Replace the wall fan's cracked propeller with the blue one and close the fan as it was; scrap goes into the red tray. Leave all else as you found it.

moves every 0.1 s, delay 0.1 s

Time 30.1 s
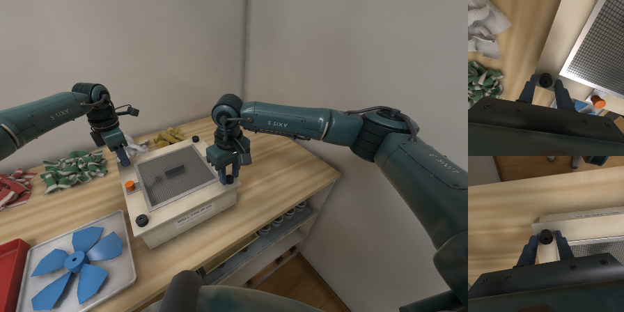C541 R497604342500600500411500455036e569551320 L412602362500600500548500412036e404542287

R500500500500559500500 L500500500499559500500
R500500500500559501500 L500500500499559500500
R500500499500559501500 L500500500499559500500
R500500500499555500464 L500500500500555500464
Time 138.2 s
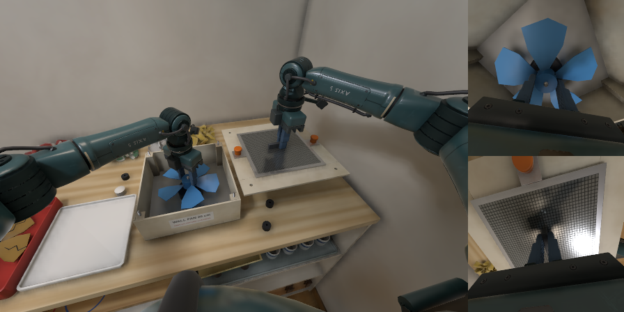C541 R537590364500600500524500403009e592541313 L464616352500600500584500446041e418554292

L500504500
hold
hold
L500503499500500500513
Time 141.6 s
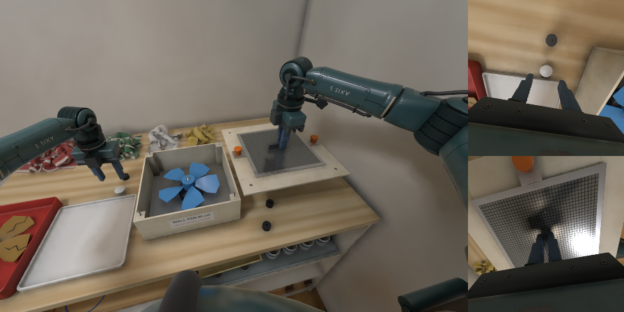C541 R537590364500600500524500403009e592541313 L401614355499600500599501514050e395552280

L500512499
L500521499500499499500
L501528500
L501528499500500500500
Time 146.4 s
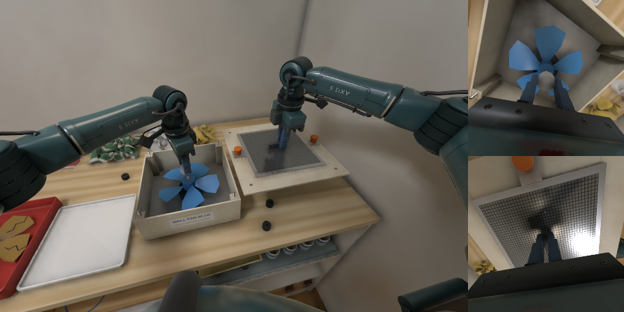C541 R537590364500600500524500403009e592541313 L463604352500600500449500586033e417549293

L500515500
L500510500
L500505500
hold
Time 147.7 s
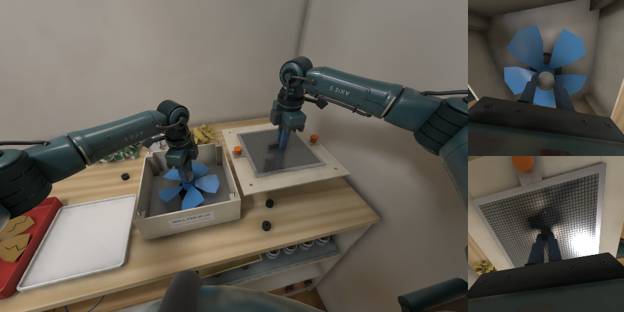C541 R537590364500600500524500403009e592541313 L464610353500600501535499594033e417551293

L499503499499559501500
L499503499499559501500
L499503499499558501500
L499503499499558501500
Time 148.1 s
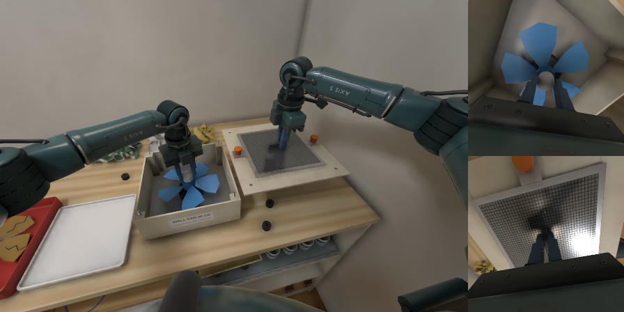C541 R537590364500600500524500403009e592541313 L464610353501600501594499534033e417550293

L499503499499559502500
L499503499499559502500
L499503499499558502500
L499503499499558501500
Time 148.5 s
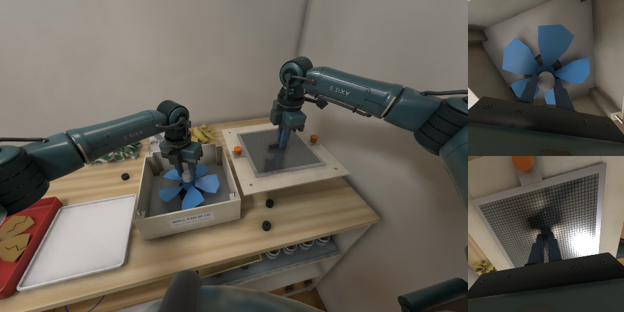C541 R537590364500600500524500403009e592541313 L464610353501600500587500450033e417549293

L499503499500559501500
L499503499500559501500
L499502499499558501500
L499502499500558501500
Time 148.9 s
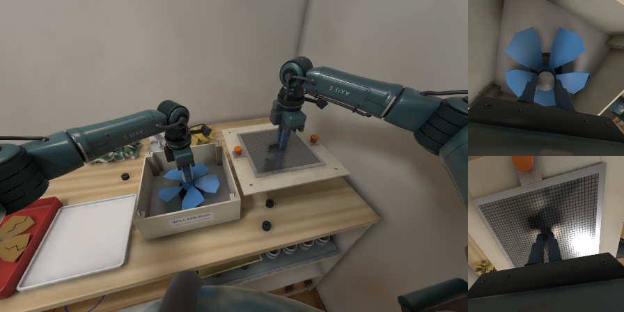C541 R537590364500600500524500403009e592541313 L464610353500600500518500402033e417549293

L499502499500559501500
L499501499499559501500
L499501499499558501500
L499501499499558501500
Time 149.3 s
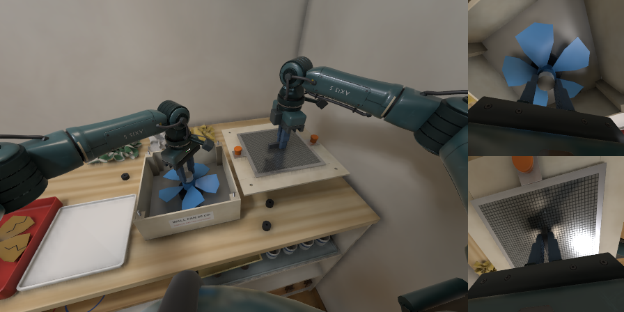C541 R537590364500600500524500403009e592541313 L464610353500600501436501423033e417548293

L499501499499558501500
L499500499499558501500
L499500499499557501500
L499500499499553502500
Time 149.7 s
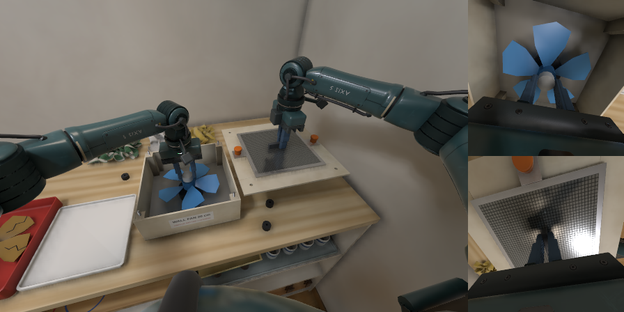C541 R537590364500600500524500403009e592541313 L464610352501600501400501500033e417548293

L499500499499534502500
hold
L499500499500502501500
hold
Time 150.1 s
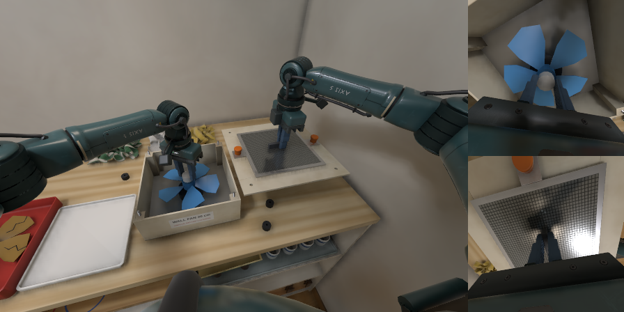C541 R537590364500600500524500403009e592541313 L464610352501600500408501540033e417548293

L499500499500500501511
hold
hold
L500499500
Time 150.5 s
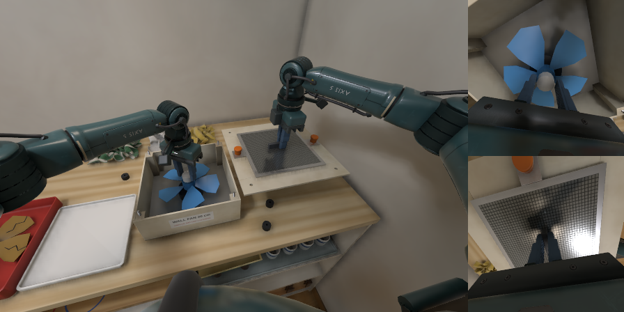C541 R537590364500600500524500403009e592541313 L463611352500600500408500540044e417548293

L500499500500495500500
L500499500501475500500
L500500500501453500500
L500500500500442500500
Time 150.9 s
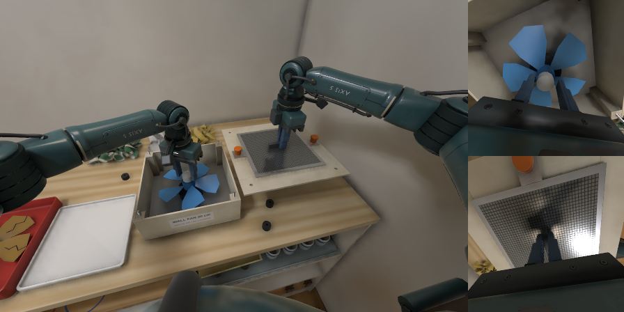C541 R537590364500600500524500403009e592541313 L463610352500600500401500515044e417548293

L501500500500440500500
L501500500501440500500
L500500499501441500500
L499500499501441499500
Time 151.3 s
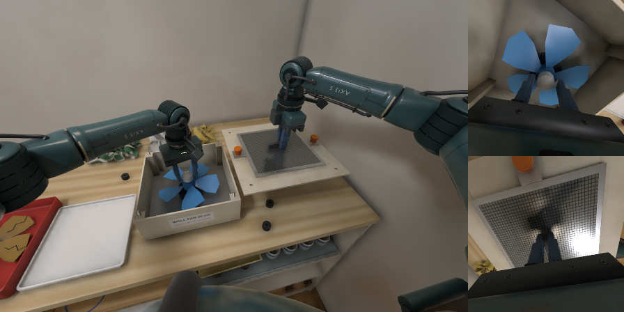C541 R537590364500600500524500403009e592541313 L464610352499600500427500432044e417548293

L500500500501440499500
L500500500500440500500
L500500500500441500500
L500500500501441500500
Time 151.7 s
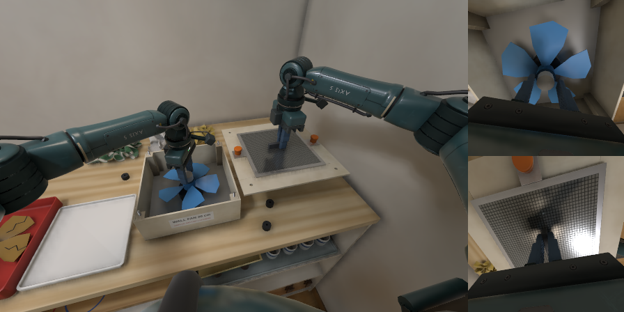C541 R537590364500600500524500403009e592541313 L463611352500600500507500400044e418549293

L500500500501440500500
L500499500501440500500
L500499500501440500500
L500500500500441499500
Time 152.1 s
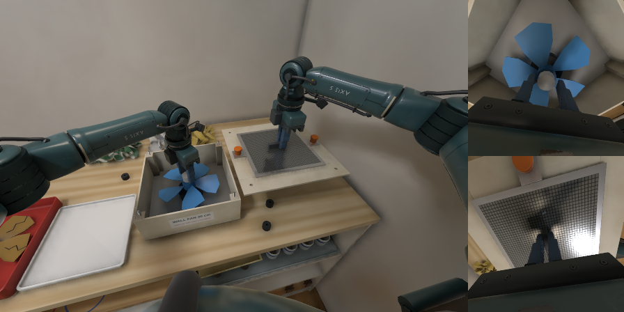C541 R537590364500600500524500403009e592541313 L463610352499600500583501444044e417550293

L500500500500441499500
L500500499501440500500
L500500499501440500500
L500500500500441500500
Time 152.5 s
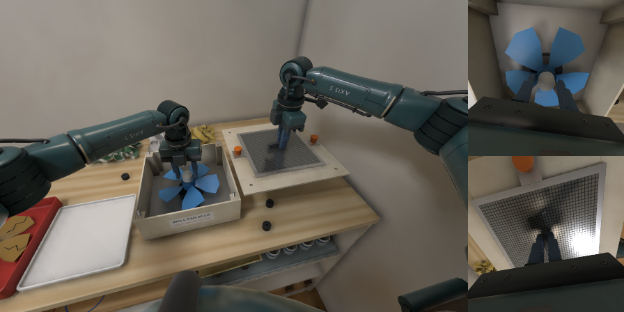C541 R537590364500600500524500403009e592541313 L464611352500600500595500530044e417551293

L500500500500441500500
L500500500500440500500
L500500499501444500460
L500500499501465500460
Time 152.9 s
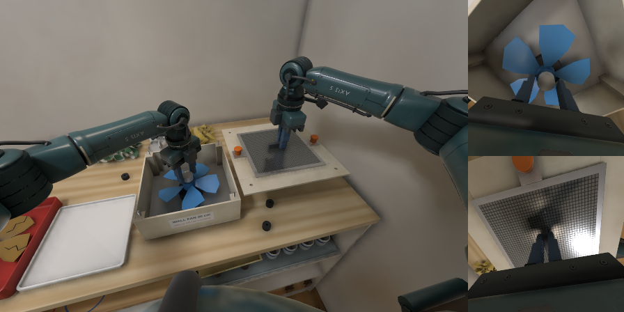C541 R537590364500600500524500403009e592541313 L463611352500600500537500593043e417552293

L500500500500488500461
hold
L499500499500504500500
L499500499499525500500
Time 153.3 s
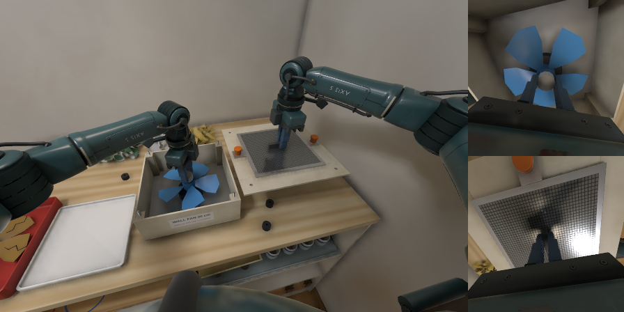C541 R537590364500600500524500403009e592541313 L464611352500600500518500598033e417552292

L499500499499548501500
L499500499499558501500
L499500499499560501500
L499500499499560501500
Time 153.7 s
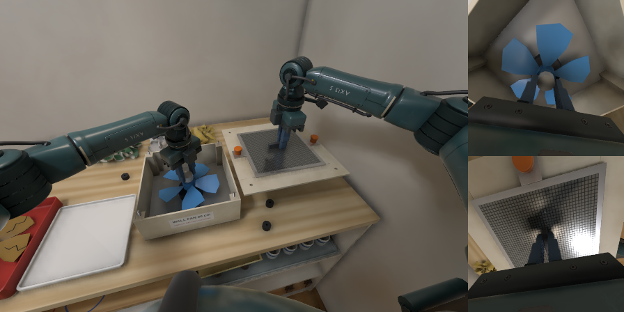C541 R537590364500600500524500403009e592541313 L464611352500600501577499564033e417551293

L499500499499559501500
L499500499499559501500
L499500499499560501500
L499500499500560502500
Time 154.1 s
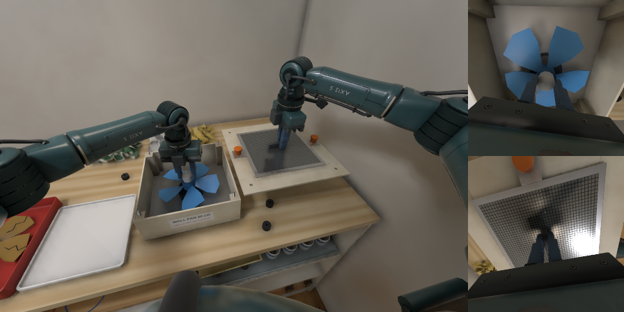C541 R537590364500600500524500403009e592541313 L464611352501600500598499480033e417550293

L499500499500560501500
L499500499500560501500
L499500499500560501500
L499500499500559501500
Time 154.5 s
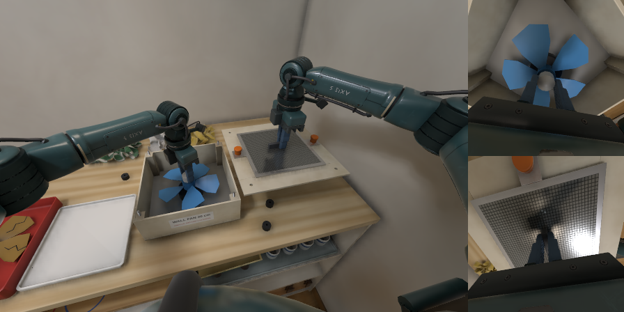C541 R537590364500600500524500403009e592541313 L464611352501600500545500411033e417550293

L499500499500559501500
L499500499500560501500
L499500499500560501500
L499500499500560501500
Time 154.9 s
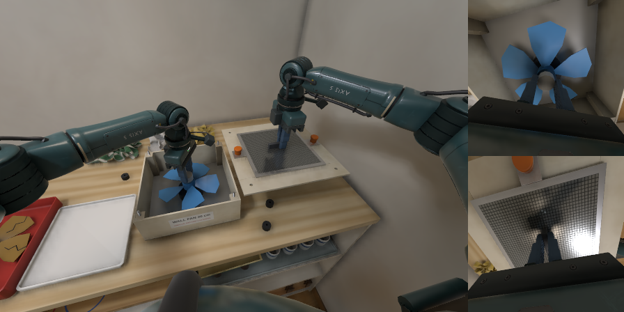C541 R537590364500600500524500403009e592541313 L463611352501600500458500409033e417549293

L499500499500560501500
L499500499500560501500
L499500499499559501500
L499500499499559501500
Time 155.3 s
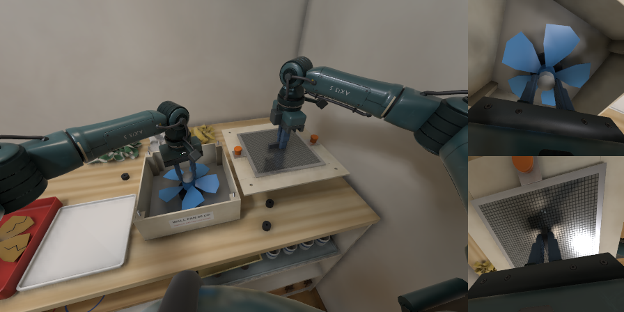C541 R537590364500600500524500403009e592541313 L464611353501600500403501476033e417548293

L499500499500556501500
L499500499500535501500
L499500499500512501500
hold
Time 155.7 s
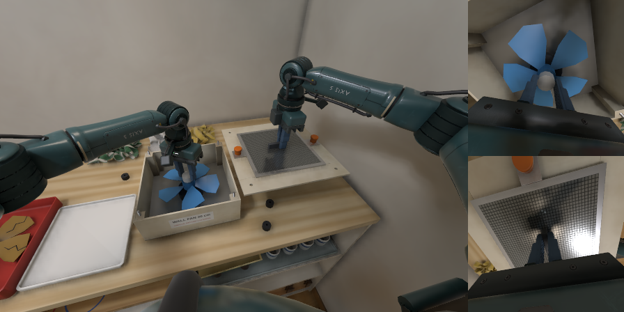C541 R537590364500600500524500403009e592541313 L464611353501600500408501539033e417548293

hold
L499500499500500501511
hold
hold
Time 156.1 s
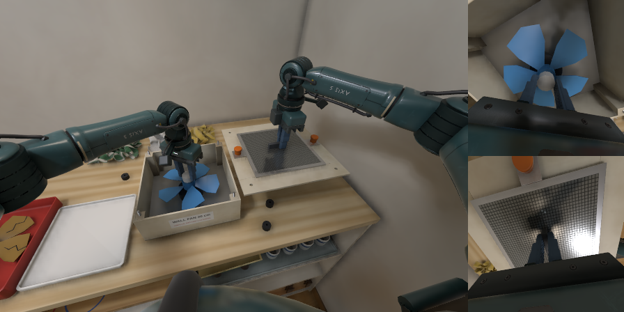C541 R537590364500600500524500403009e592541313 L463611352501600500408500540042e417548293

hold
L500500500500486500500
L500500500500462500500
L500500499500446500500
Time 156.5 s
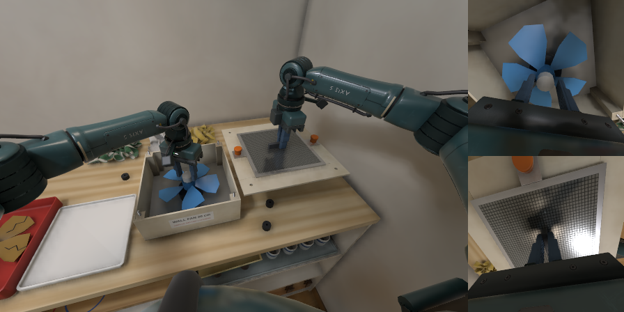C541 R537590364500600500524500403009e592541313 L463611352500600500401500514044e417548293

L501500499501442500500
L500499500501441500500
L500499500500440500500
L500500500500440500500
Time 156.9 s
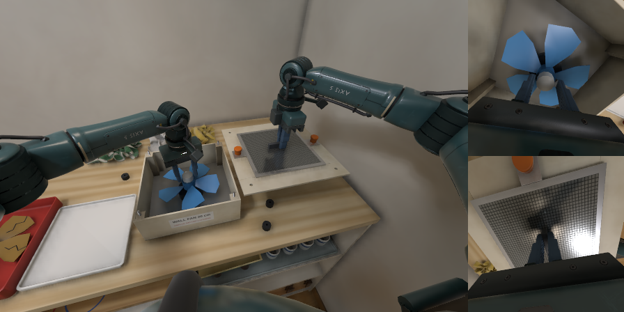C541 R537590364500600500524500403009e592541313 L463611352500600500426500432044e418549293

L500500500501440500500
L500500500501440500500
L500500500501441499500
L500500500501441500500
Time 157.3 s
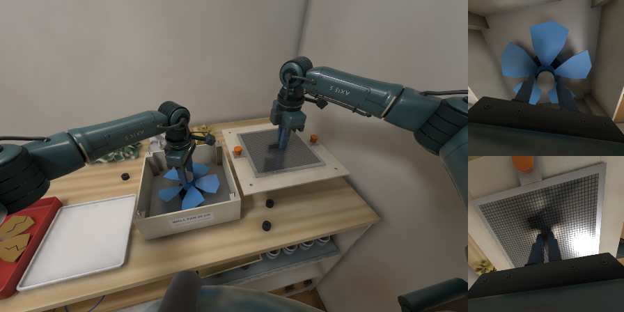C541 R537590364500600500524500403009e592541313 L464611352500600500507500400044e418550293

L499499500500440500500
L500499500500440500500
L500500499501441500500
L501500499501441500500
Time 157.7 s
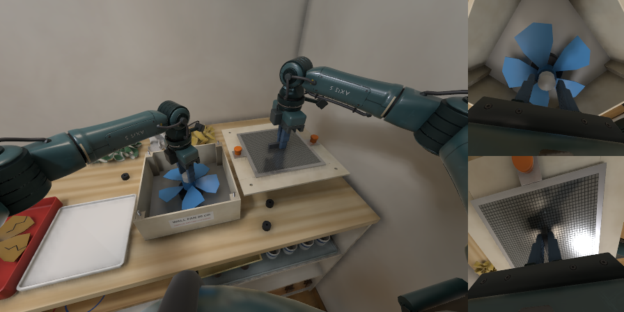C541 R537590364500600500524500403009e592541313 L463611352500600500582500443044e418550293

L500500500501440500500
L500500500501440500500
L500500500501441500500
L499500500500441499500
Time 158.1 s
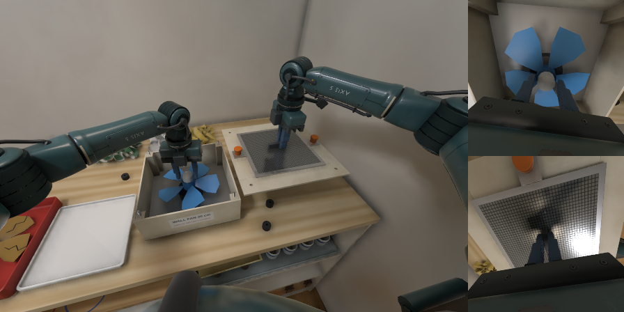C541 R537590364500600500524500403009e592541313 L464611352499600500596500529044e418551293

L500500499500440499500
L500500499500440500500
L500499500501440500500
L500500500501454500460e499497500
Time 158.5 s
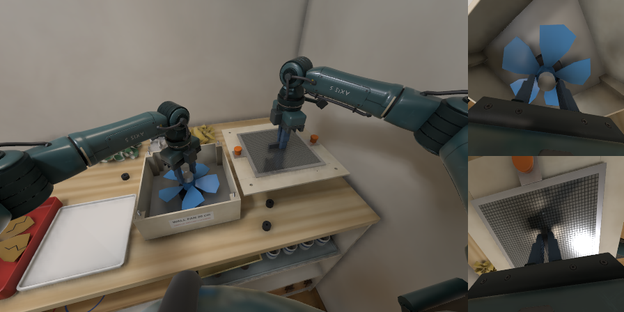C541 R537590364500600500524500403009e592541313 L463611352500600500536500593044e417552292

L500500500500478500460
L500499500500494500463
hold
L500499499499514500500
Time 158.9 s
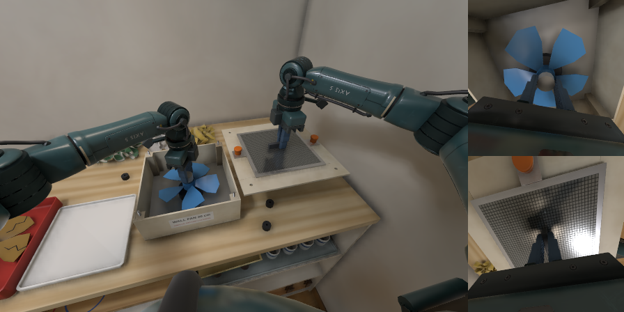C541 R537590364500600500524500403009e592541313 L463611352500600500517500599033e417551293

L500499499499538500500
L500499499500554500500
L500499499499559501500
L500499499499560501500
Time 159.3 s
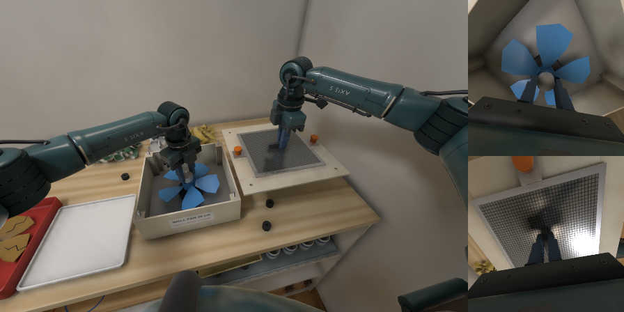C541 R537590364500600500524500403009e592541313 L464611352500600500577500564033e418550293

L500499499499560500500
L499499499499559501500
L499499499499559501500
L499499499499560501500
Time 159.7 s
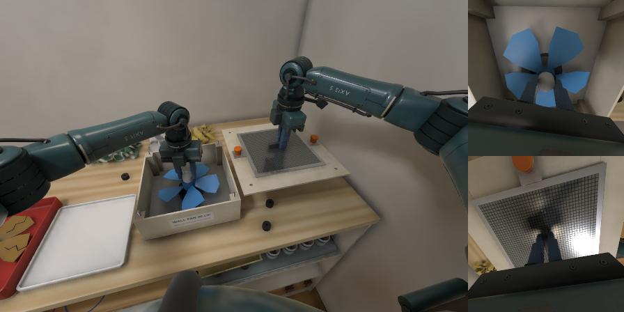C541 R537590364500600500524500403009e592541313 L464611353501600500598500480033e417550293

L499499499500560501500
L499499499500560501500
L499499499500559501500
L499499499500559501500
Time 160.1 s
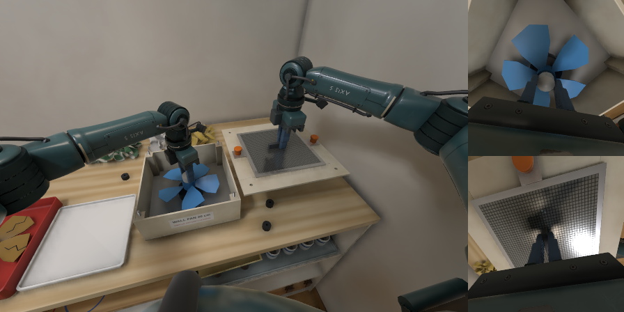C541 R537590364500600500524500403009e592541313 L464611352501600500545500411033e417549293

L499499499500560501500
L499500499500560501500
L499500499500559501500
L499500499500560501500
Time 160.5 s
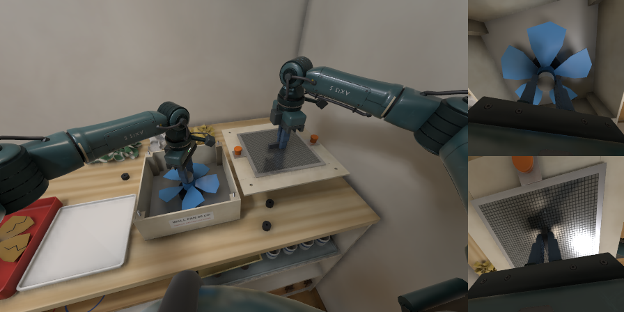C541 R537590364500600500524500403009e592541313 L464611352501600500459500409033e417549293

L499500500500560501500
L499500500500560501500
L499500500500560501500
L499500500499559501500
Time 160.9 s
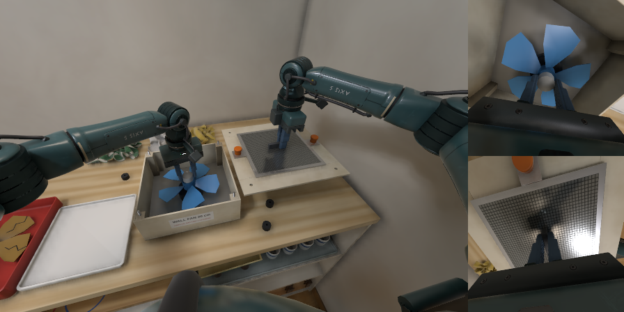C541 R537590364500600500524500403009e592541313 L464611352501600500403501476033e417548293

L499500500499559501500
L499500500500546501500
L499499500500523501500
hold
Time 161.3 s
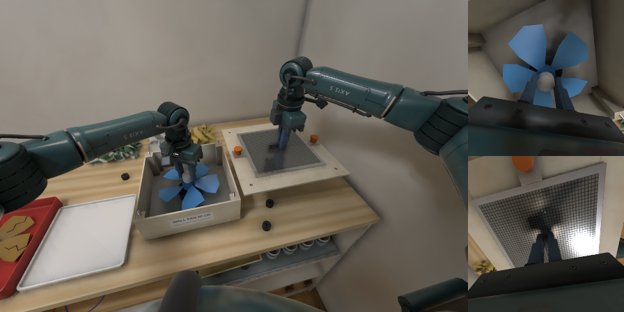C541 R537590364500600500524500403009e592541313 L464611352501600500408501539033e417548293

hold
L499499500500500501511
hold
hold
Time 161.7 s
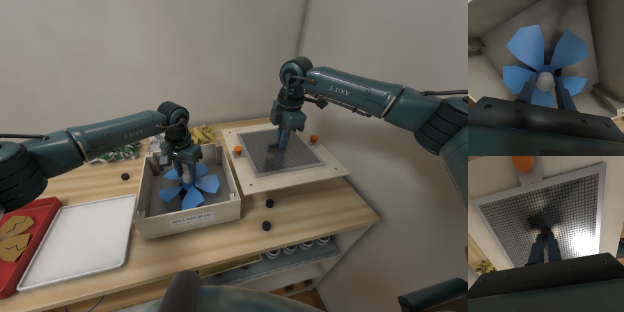C541 R537590364500600500524500403009e592541313 L463611353500600500408500540044e418548293

hold
L501500499501496500500
L501500499501477500500
L500500500500456500500
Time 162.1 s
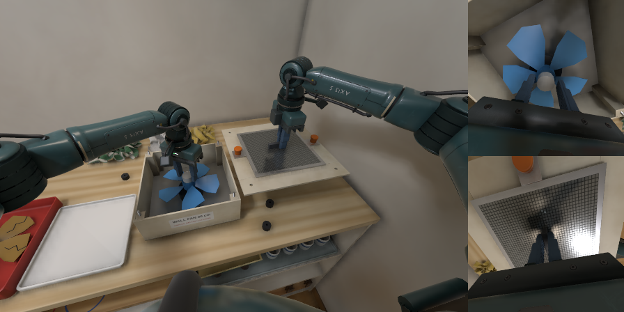C541 R537590364500600500524500403009e592541313 L464611352500600500403500526044e417548293

L500500500500446500500
L500500500501445500500
L500500499501445500500
L500500499500445499500
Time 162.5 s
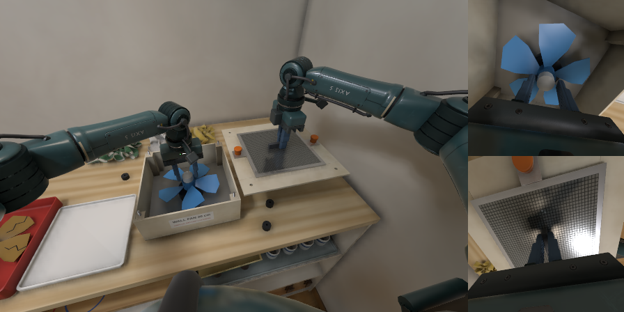C541 R537590364500600500524500403009e592541313 L464611352499600500415500447044e418548293

L500500500500445499500
L499500500501444500500
L500500500501444500500
L500499500501445500500
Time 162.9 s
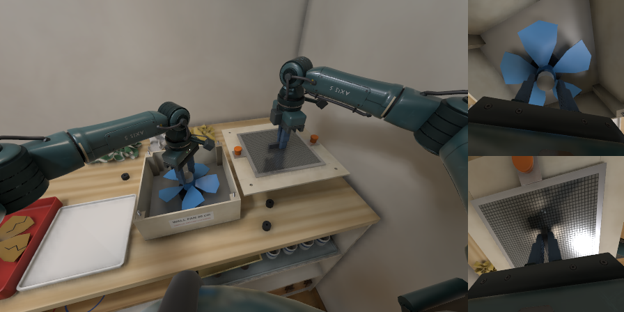C541 R537590364500600500524500403009e592541313 L463611352500600500483500402044e417549293

L500499500500445500500
L500500500500445500500
L500500500501445500500
L500500500501445500500
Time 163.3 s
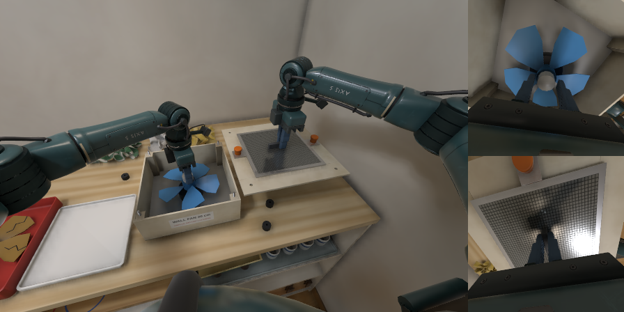C541 R537590364500600500524500403009e592541313 L463611352500600500561500421044e418550293

L500500499501445500500
L500500499501445500500
L500500500501445499500
L500500500500448499460
